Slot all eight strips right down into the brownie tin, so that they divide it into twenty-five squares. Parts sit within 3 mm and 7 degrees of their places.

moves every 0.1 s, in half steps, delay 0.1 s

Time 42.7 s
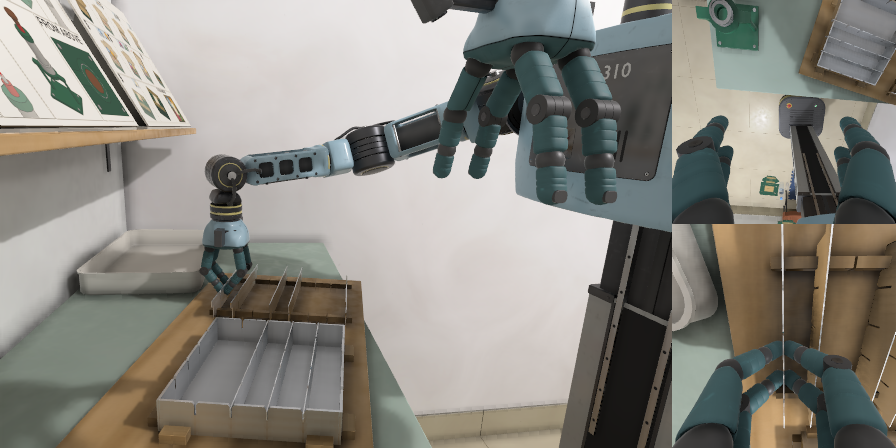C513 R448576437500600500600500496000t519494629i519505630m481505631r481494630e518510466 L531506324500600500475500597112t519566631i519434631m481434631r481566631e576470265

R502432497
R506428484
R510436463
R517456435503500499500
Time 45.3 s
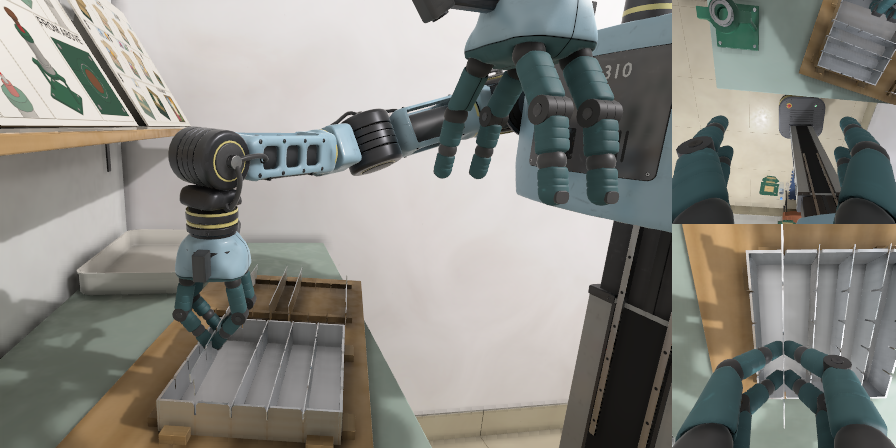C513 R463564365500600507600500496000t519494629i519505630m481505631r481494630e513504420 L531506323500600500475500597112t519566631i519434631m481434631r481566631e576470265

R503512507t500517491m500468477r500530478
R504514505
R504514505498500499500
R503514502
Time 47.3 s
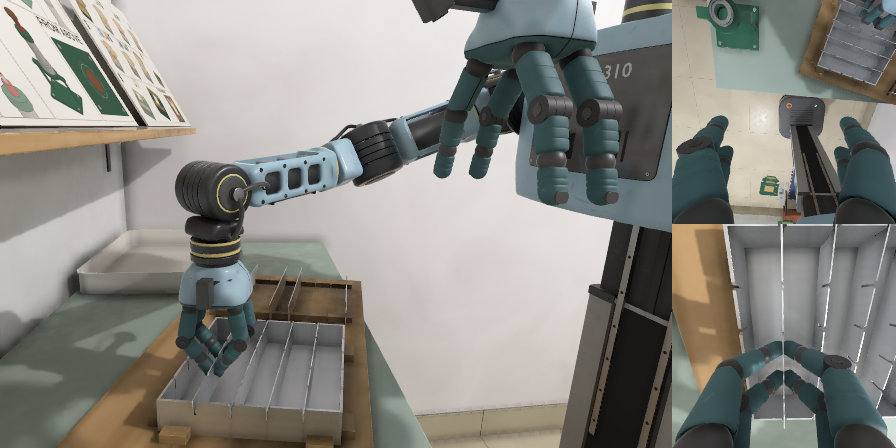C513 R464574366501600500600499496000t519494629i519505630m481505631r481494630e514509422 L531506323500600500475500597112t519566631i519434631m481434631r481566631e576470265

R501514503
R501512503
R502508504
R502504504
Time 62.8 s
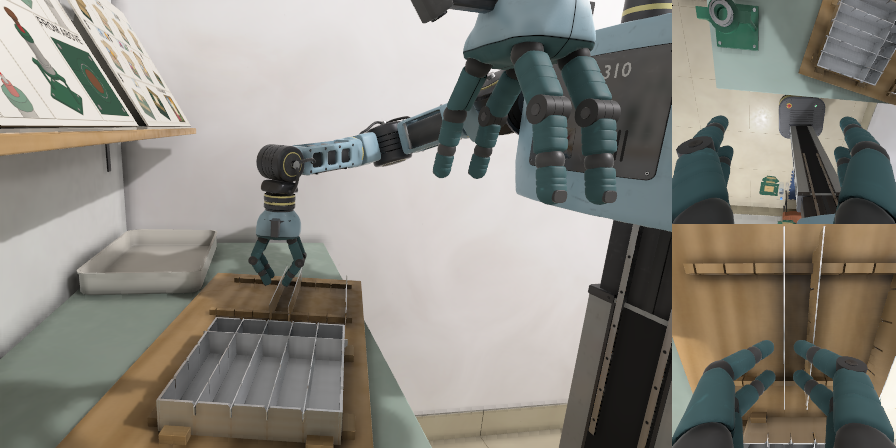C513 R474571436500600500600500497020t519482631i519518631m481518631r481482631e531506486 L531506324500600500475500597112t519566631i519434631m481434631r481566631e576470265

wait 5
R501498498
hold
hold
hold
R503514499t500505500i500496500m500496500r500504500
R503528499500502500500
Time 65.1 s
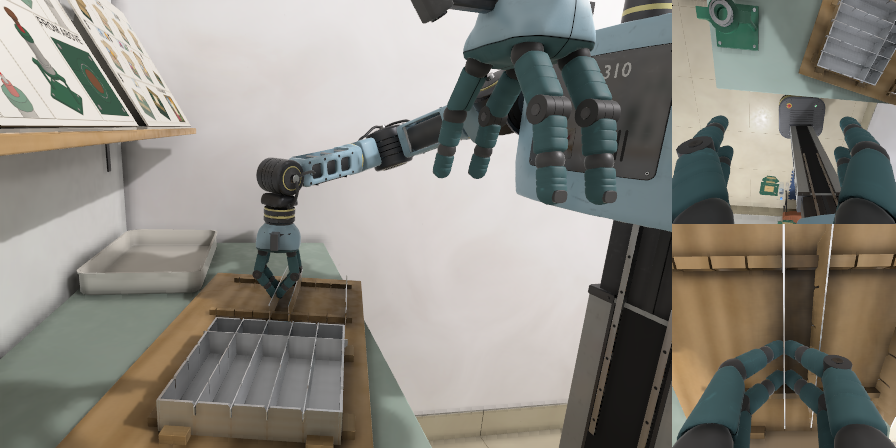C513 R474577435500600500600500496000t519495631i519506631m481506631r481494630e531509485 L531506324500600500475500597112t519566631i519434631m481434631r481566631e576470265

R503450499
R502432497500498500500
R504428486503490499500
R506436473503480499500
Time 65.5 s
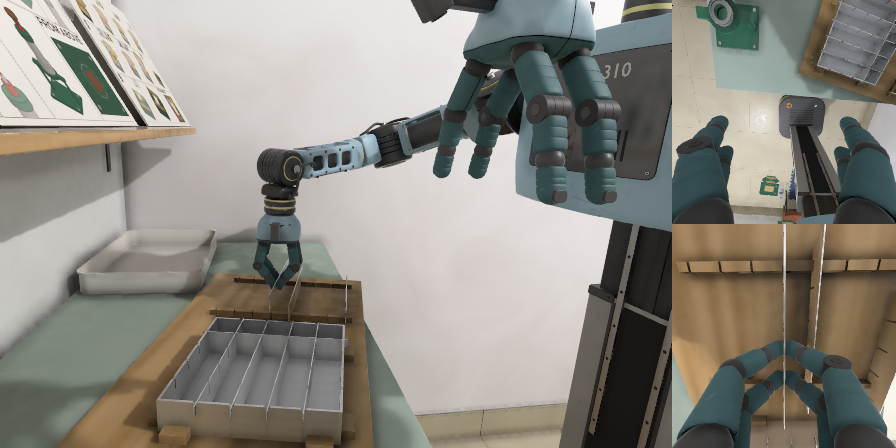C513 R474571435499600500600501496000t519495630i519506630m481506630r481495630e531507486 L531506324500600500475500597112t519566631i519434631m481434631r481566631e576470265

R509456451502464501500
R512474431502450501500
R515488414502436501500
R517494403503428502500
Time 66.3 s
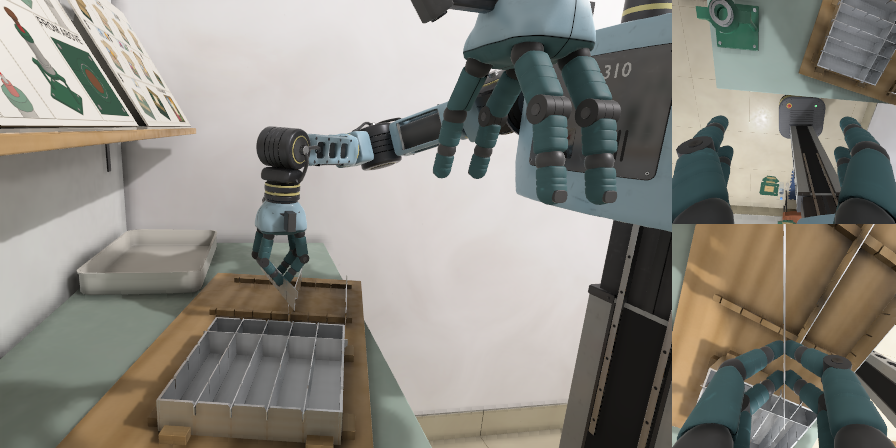C513 R477563414498600502588501548000t519495630i519506630m481506630r481495630e523508475 L531506324500600500475500597112t519566631i519434631m481434631r481566631e576470265

R522498392501420503500
R522498392503420502500
R520496391502420504500
R519498392502420504500
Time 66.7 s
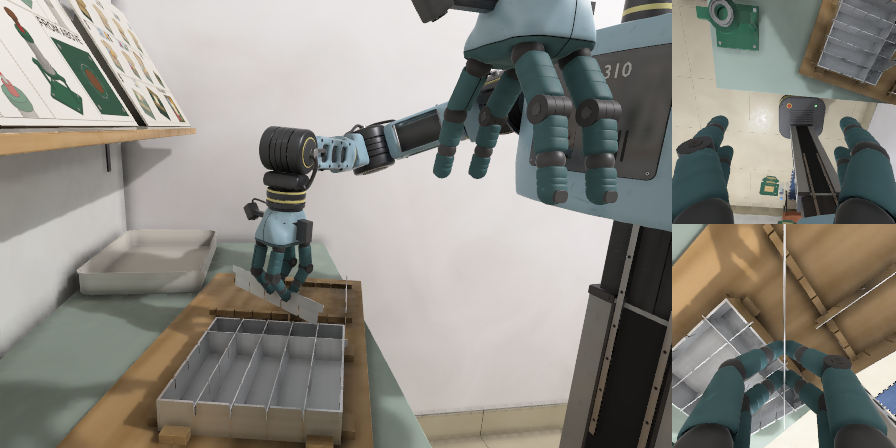C513 R479563399496600502564501577000t519495630i519506630m481506630r481495630e517510464 L531506324500600500475500597112t519566631i519434631m481434631r481566631e576470265

R519498400501426503500
R517498410501432503500
R515500428501446503500
R512502446501458503500
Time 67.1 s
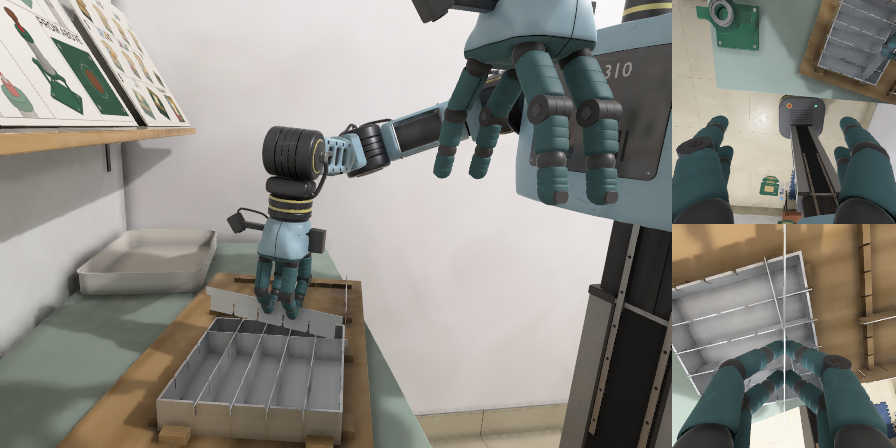C513 R482563381494600501523500597000t519495630i519506630m481506630r481495630e514509452 L531506323500600500475500597112t519566631i519434631m481434631r481566631e576470265

R508504467
R506508484r500528481
R503506495
R503504499500498500500
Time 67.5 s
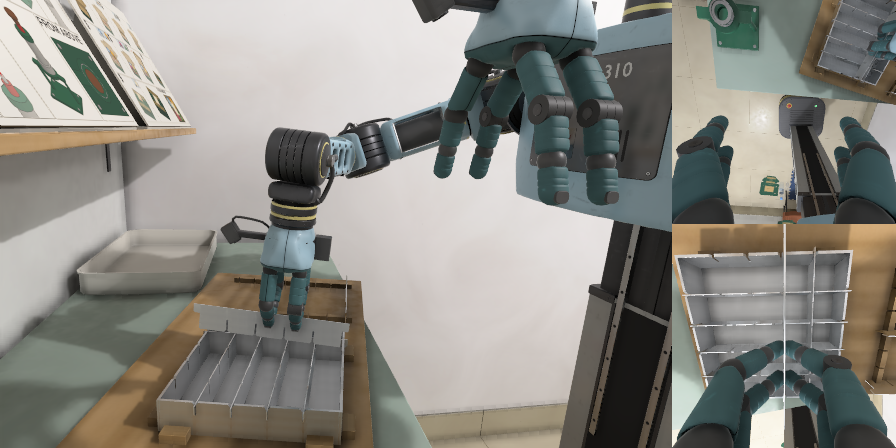C513 R483564374493600500505500600000t519495630i519506630m481506630r481495630e513509446 L531506323500600500475500597112t519566631i519434631m481434631r481566631e576470265

hold
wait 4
R501498503
R501500506
hold
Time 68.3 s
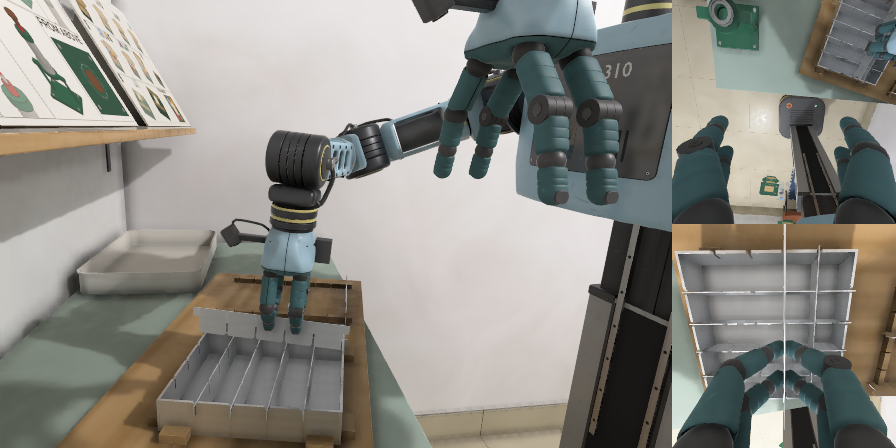C513 R483564374493600500504500600000t519495630i519506630m481506630r481495630e513509446 L531506323500600500475500597112t519566631i519434631m481434631r481566631e576470265

hold
R502498501
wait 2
R502502501
R502506501504498501500
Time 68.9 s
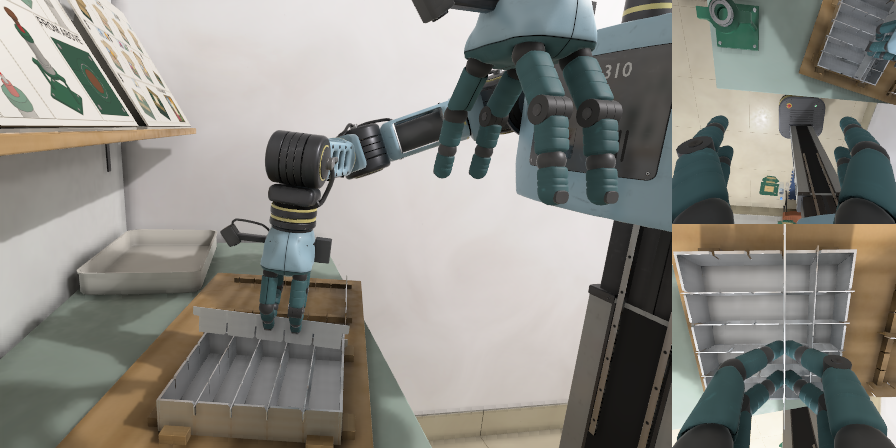C513 R483564374493600500504500600000t519495630i519506630m481506630r481495630e513509446 L531506323500600500475500597112t519566631i519434631m481434631r481566631e576470265

R502510501507498500500
R502512501
R502514501
R503514499
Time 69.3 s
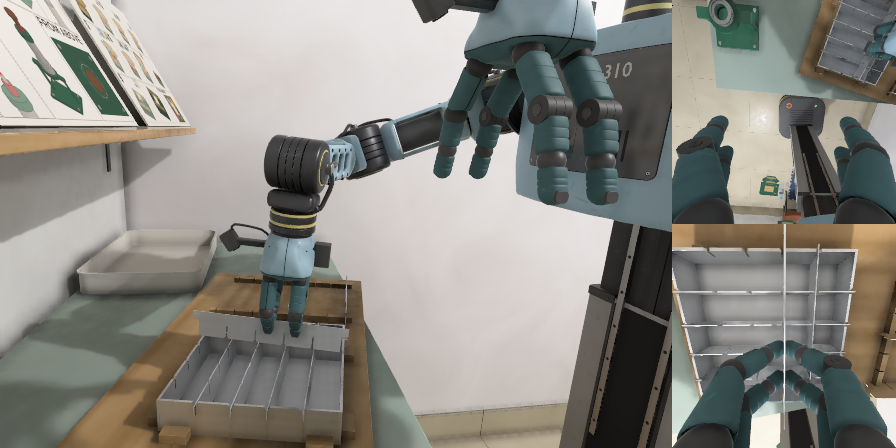C513 R483566374493600503503497600000t519495630i519506630m481506630r481495630e513510445 L531506323500600500475500597112t519566631i519434631m481434631r481566631e576470265

R502516501
R502516501
R502516501
R502514501
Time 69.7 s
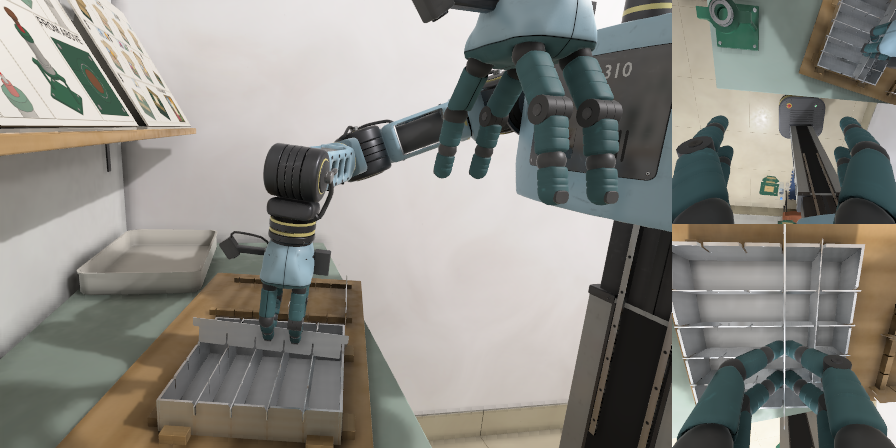C513 R483568374493600504503497600000t519495630i519506630m481506630r481495630e513510444 L531506324500600500475500597112t519566631i519434631m481434631r481566631e576470265

R504512501
R504510501
R506508502
R506508502
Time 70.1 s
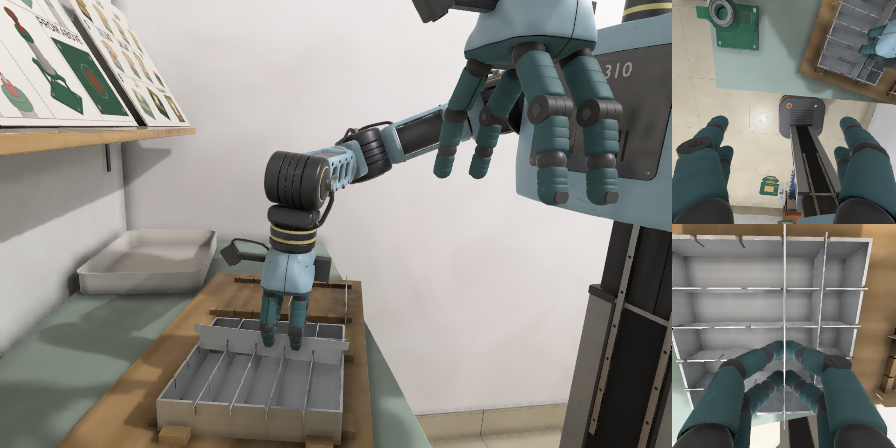C513 R484571374493600504503497600000t519495630i519506630m481506630r481495630e513511444 L531506323500600500475500597112t519566631i519434631m481434631r481566631e576470265

R504508501499500497500
R502510501499500494500
R499510502498500492500
R499512502499500490500i500469477r500527482
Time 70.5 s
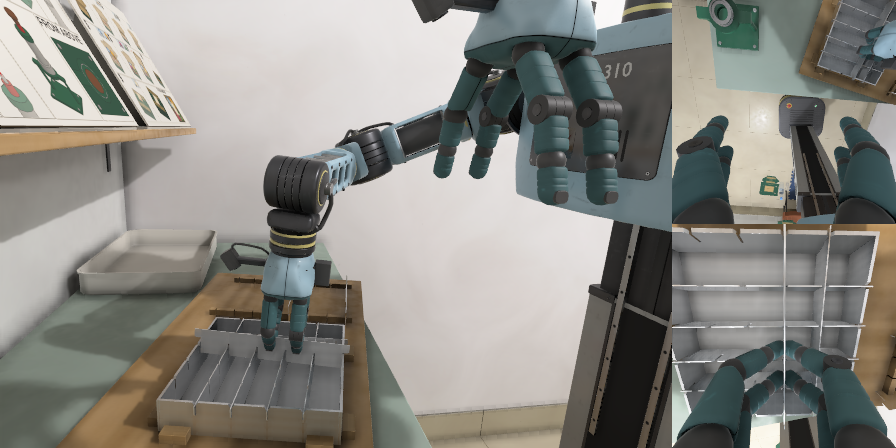C513 R484572374495600503503497600000t519495630i519506630m481506630r481495630e513512444 L531506324500600500475500597112t519566631i519434631m481434631r481566631e576470265

R499512502498500492500
R499514502500500493500
R499514502
R499514502
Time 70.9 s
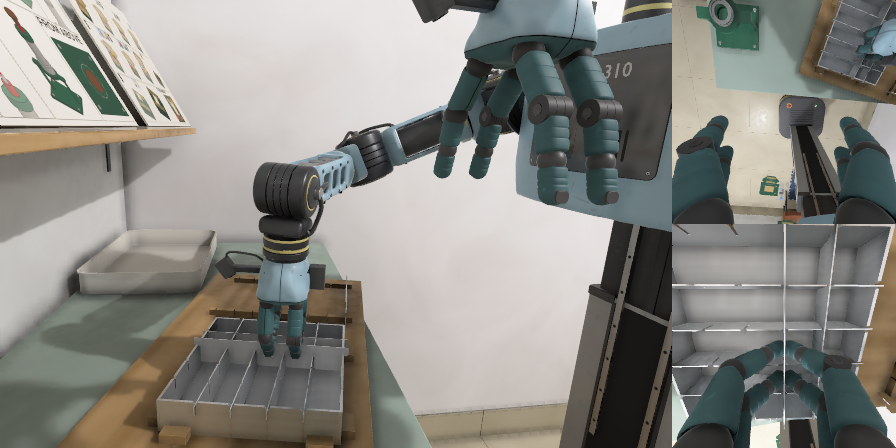C513 R483574374499600503503497600000t519495630i519506630m481506630r481495630e514512443 L531506323500600500475500597112t519566631i519434631m481434631r481566631e576470265

R502512501
R502512501
R502510501
hold
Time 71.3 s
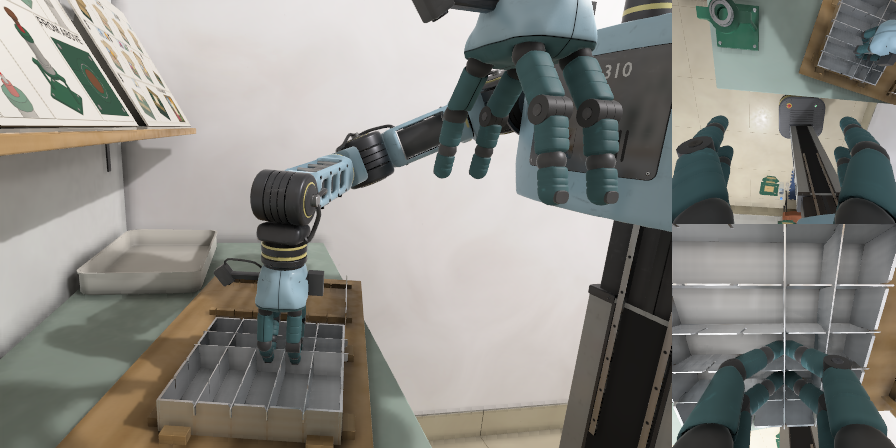C513 R483576374500600503503497600000t519495630i519506630m481506630r481495630e514513442 L531506323500600500475500597112t519566631i519434631m481434631r481566631e576470265

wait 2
R501500503t500518490i500472482m500474483r500524486
R501498503t500508496i500488494m500488494r500510495
R501492503t500499500i500501500m500501500r500499500
R501482503t500497500i500503500m500503500r500497500
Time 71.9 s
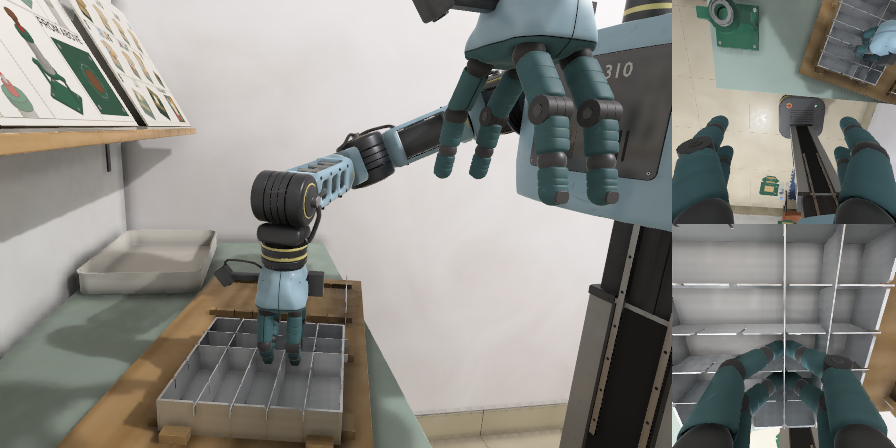C513 R483576374500600503503497600000t519495630i519506630m481506630r481494630e514513442 L531506323500600500475500597112t519566631i519434631m481434631r481566631e576470265

R501464503t500496500i500504500m500504500r500496500
R502450504t500489500i500510500m500510500r500490500
R503450514500508500500
R503458528500520500500
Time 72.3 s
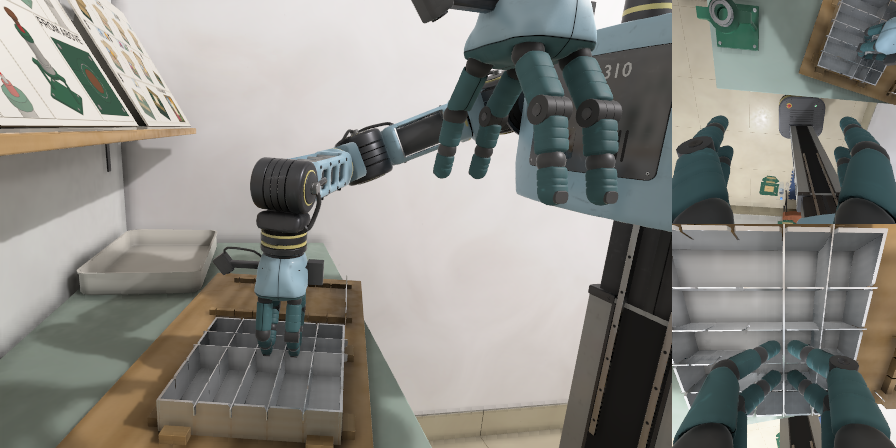C513 R483571374500600503503497600011t519486630i519514631m481513631r481487630e513512443 L531506323500600500475500597112t519566631i519434631m481434631r481566631e576470265

R500474550500536500500
R499486569500550500500i500501500
R499494588499564502500
R501498599499574502500
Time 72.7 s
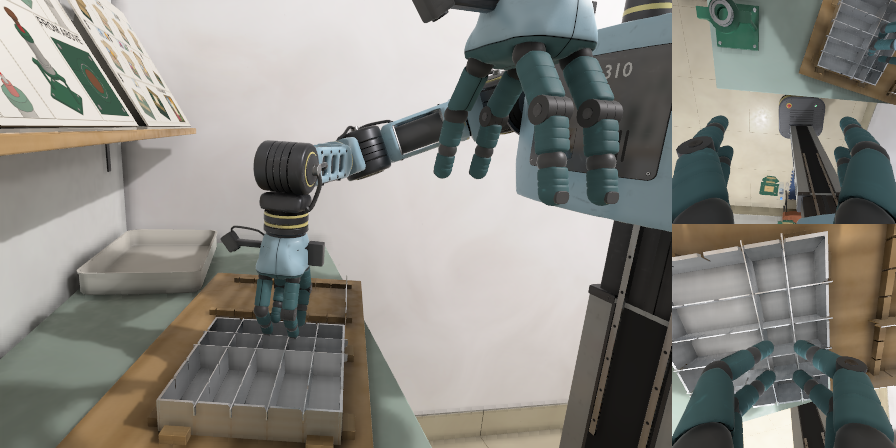C513 R483567380500600503518497598020t519482630i519518631m481518631r481483630e513510449 L531506323500600500475500597112t519566631i519434631m481434631r481566631e576470265

R501498607499578502500
R500500608500580500500
R500500608500580500500
R499500610500582500500
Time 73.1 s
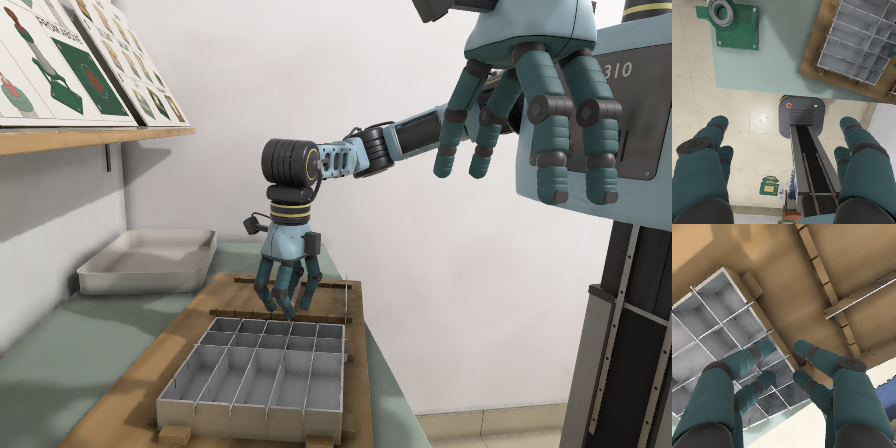C513 R483567395500600502555499584020t519482630i519518631m481518631r481482630e517511463 L531506324500600500475500597112t519566631i519434631m481434631r481566631e576470265

R500498611500582500500
R500498611499582502500
R501498609499580502500
R500500608499580502500
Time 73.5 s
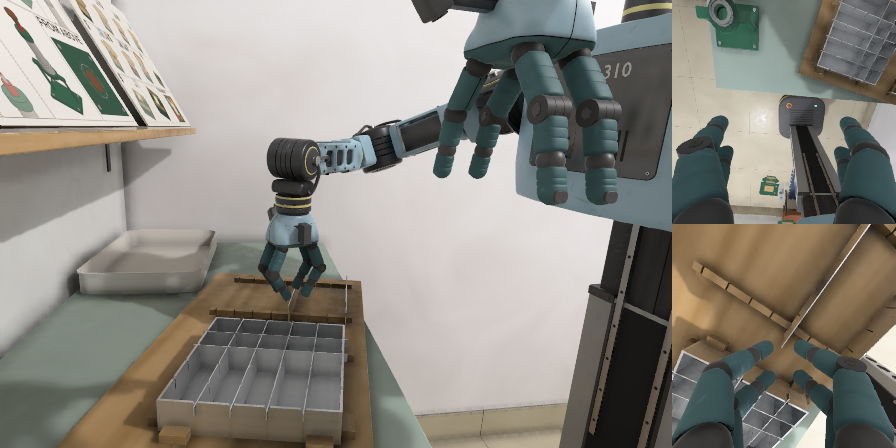C513 R482567414500600501588499548020t519482630i519518631m481518631r481482630e524509476 L531506324500600500475500597112t519566631i519434631m481434631r481566631e576470265

R500500601500574500500
R500500589500568500500
R501510573500554500500
R502522554500542500500
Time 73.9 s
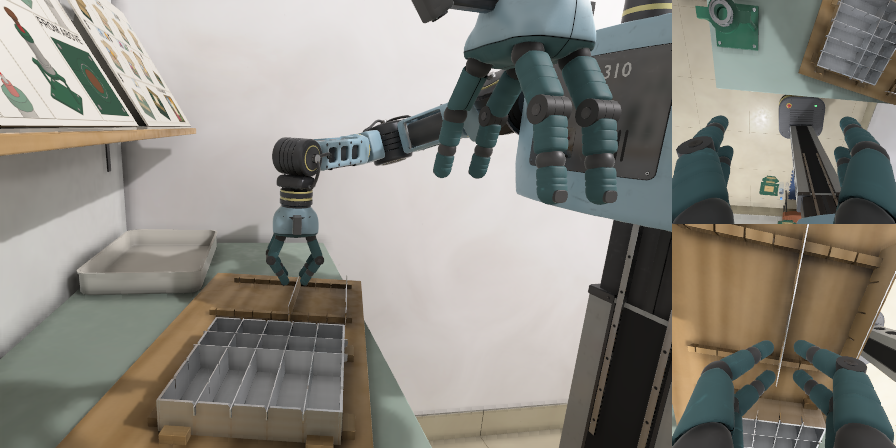C513 R482567428500600500599500515020t519482630i519518631m481518631r481482630e531506487 L531506324500600500475500597112t519566631i519434631m481434631r481566631e576470265

R501526534
R502522518
R502514508
R502506501500502500500
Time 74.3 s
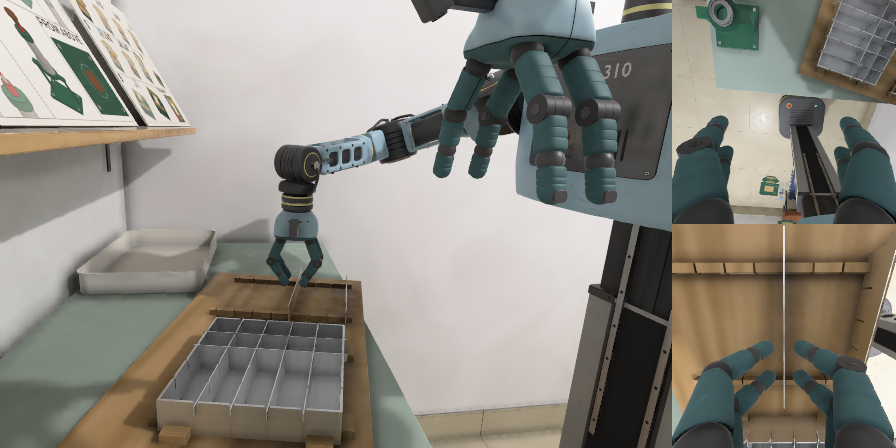C513 R482571435500600500600500496020t519482630i519518631m481518631r481482630e534505490 L531506324500600500475500597112t519566631i519434631m481434631r481566631e576470265

hold
R503500499
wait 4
R501498498
hold
hold
hold
R504514498t500503500i500495500m500496500r500503500
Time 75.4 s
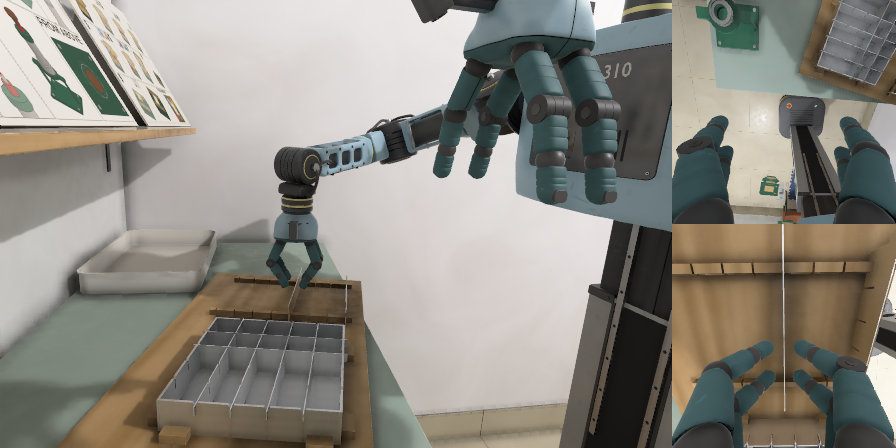C513 R482572435500600500600500496020t519482630i519518631m481518631r481482630e534505490 L531506324500600500475500597112t519566631i519434631m481434631r481566631e576470265

R504528498
R504534498t500503500i500495500m500496500r500503500
R503530499t500503501i500495500m500496500r500503501
Rt500503501i500495500m500496500r500503501
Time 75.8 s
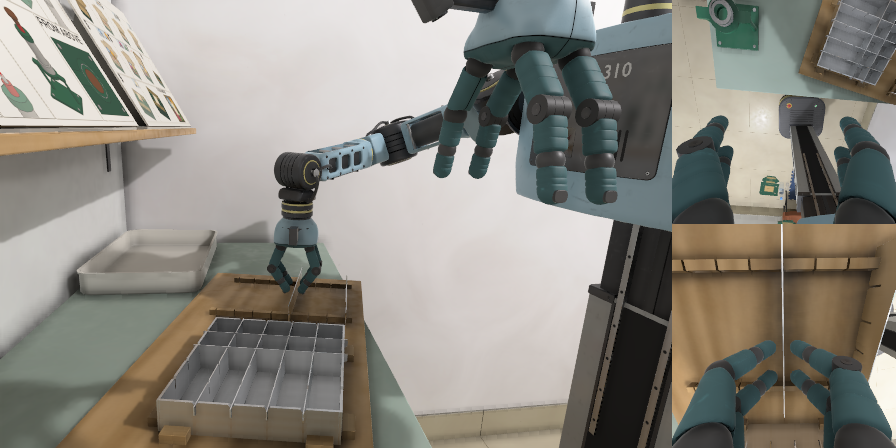C513 R482575435500600500600500496013t519485630i519514631m481514631r481485630e534506489 L531506324500600500475500597112t519566631i519434631m481434631r481566631e576470265

Rt500504500i500495500m500496500r500504500
Rt500505500i500495500m500496500r500505500
Rt500505500i500495500m500496500r500505500
Rt500505500i500496500m500496500r500505500
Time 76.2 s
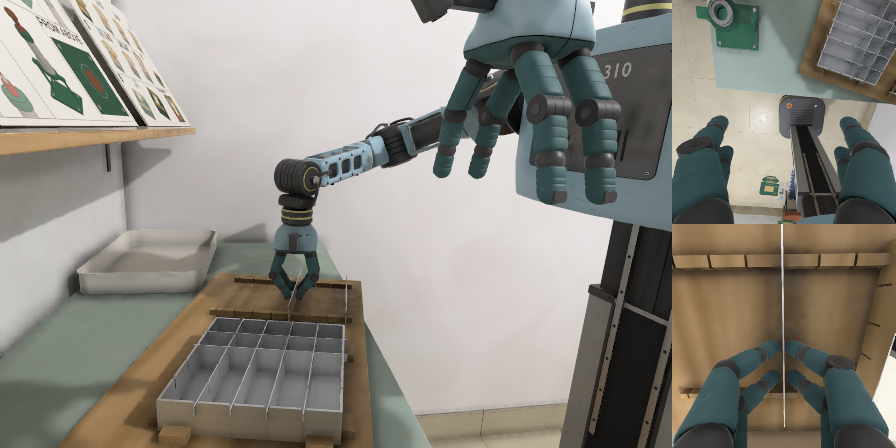C513 R482577435500600500600500496002t519489631i519508631m481510631r481489631e534507489 L531506324500600500475500597112t519566631i519434631m481434631r481566631e576470265

Rt500505500i500499500m500496500r500505500
Rt500504498i500493497m500495498r500506497
Rt500512493i500479488m500482490r500518490
R500488500t500519488i500469479m500472481r500528481
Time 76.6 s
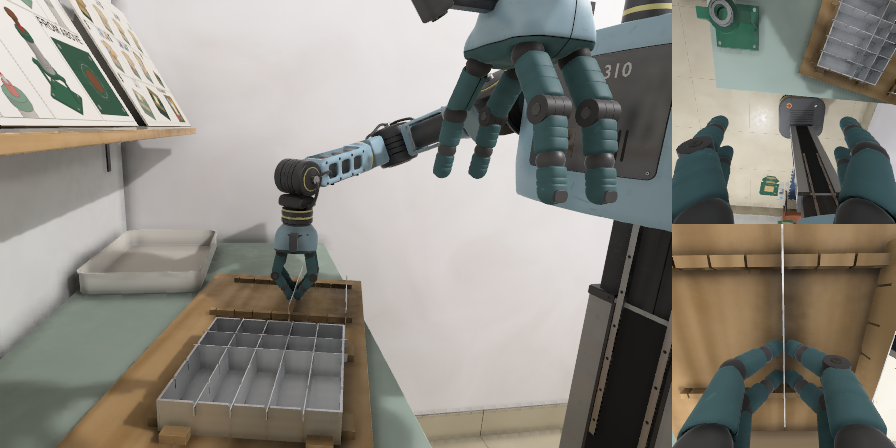C513 R482577435500600500600500496000t519493632i519507632m481507631r481493632e534507489 L531506324500600500475500597112t519566631i519434631m481434631r481566631e576470265

R501474498t500521487i500467476m500470479r500530479
R501450498t500520488
R502432497502498501500r500529480
R503428485502490501500
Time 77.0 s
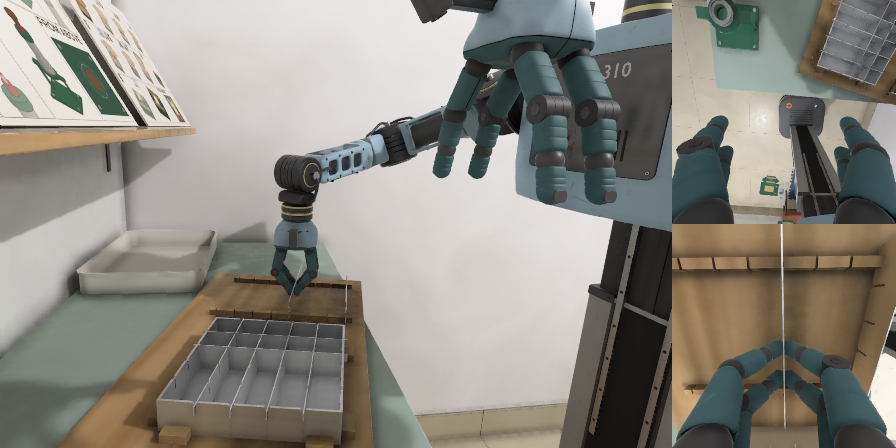C513 R482574435500600500600500496000t519494630i519505631m481505630r481495630e534506489 L531506324500600500475500597112t519566631i519434631m481434631r481566631e576470265

R502436468502480501500
R502456443502464501500
R502476422502450501500
R502488400502436501500
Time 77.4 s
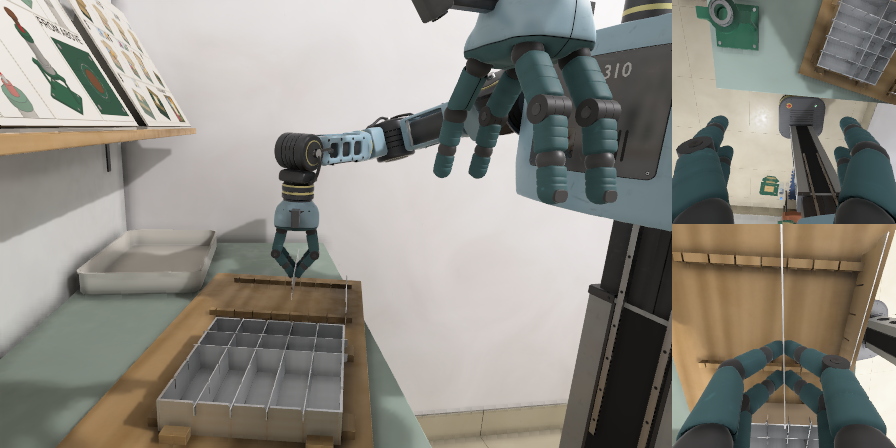C513 R482564431499600501600501504000t519494630i519505631m481505630r481494630e532504489 L531506324500600500475500597112t519566631i519434631m481434631r481566631e576470265

R504496387502428501500
R505496378502424504500
R504496375502420504500
R505496374502420504500
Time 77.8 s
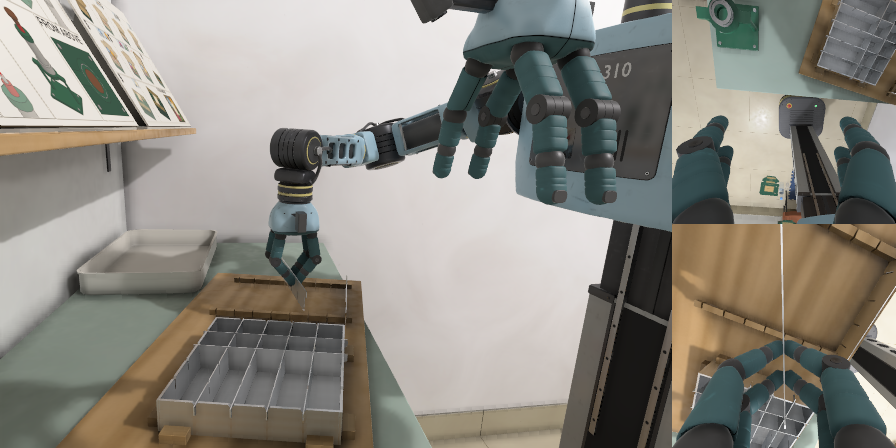C513 R482563415499600502592501539000t519494630i519505631m481505630r481494630e525508478 L531506324500600500475500597112t519566631i519434631m481434631r481566631e576470265

R505496374502420504500
R505498374502420504500
R505498374502420504500
R505498374502420504500
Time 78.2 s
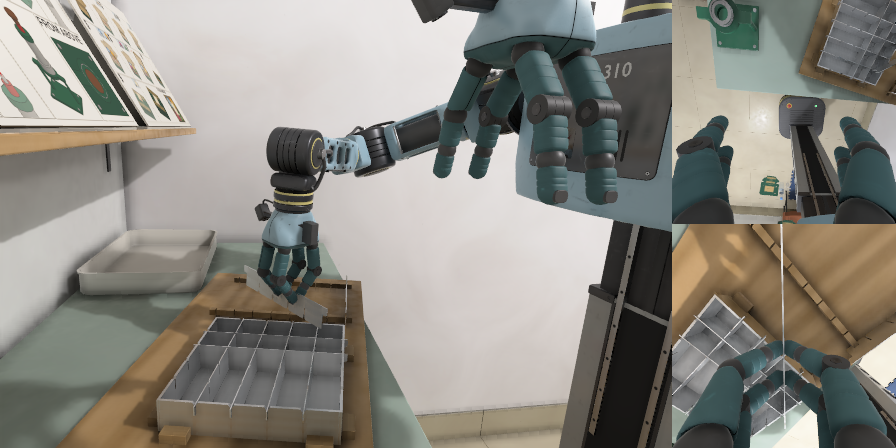C513 R482563396496600502568501574000t519494630i519505631m481505630r481494630e517510464 L531506324500600500475500597112t519566631i519434631m481434631r481566631e576470265

R504496375502420504500
R503496384501426503500
R504498397501432503500
R502500417501446503500
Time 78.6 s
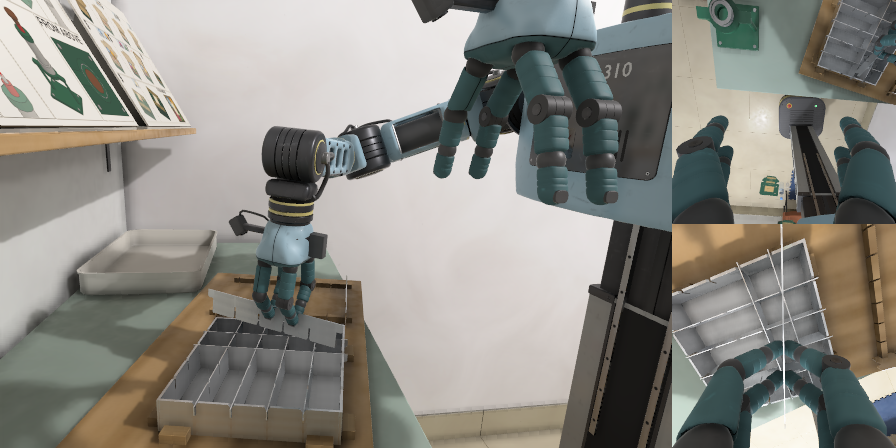C513 R483563376495600502531500595000t519494630i519505631m481505630r481494630e513510447 L531506323500600500475500597112t519566631i519434631m481434631r481566631e576470265

R504502437501458503500
R501504462499474502500
R503508481
hold
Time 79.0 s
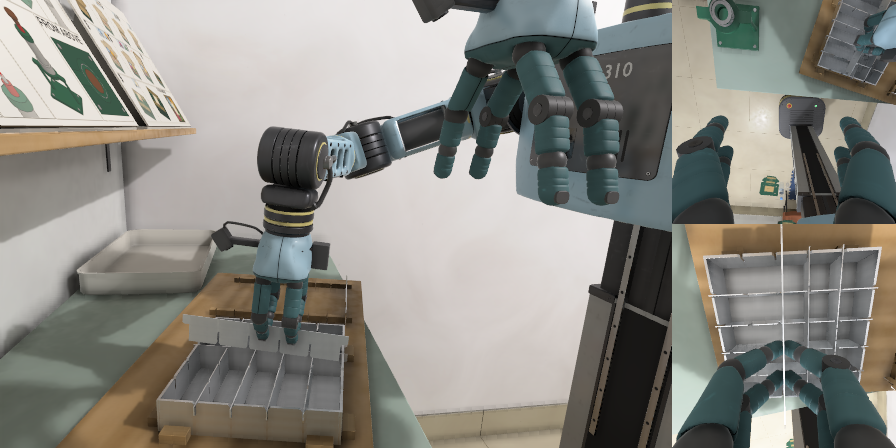C513 R483563365493600501506499600000t519494630i519505631m481505630r481494630e512508437 L531506323500600500475500597112t519566631i519434631m481434631r481566631e576470265

hold
R502500501499500502500
hold
hold
